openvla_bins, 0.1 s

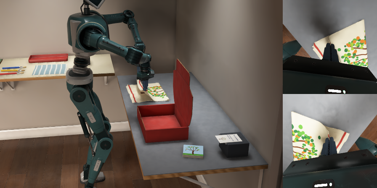R 26 -34 2496, 0 92 38, -73 26 -63, 2. L -13 -142 2765, 1 92 38, 88 17 -43, 2. Base. Camera 996, -1 -93 -38

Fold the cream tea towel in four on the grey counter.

119 141 129 128 128 128 0 119 140 130 128 128 128 0 128 128 128
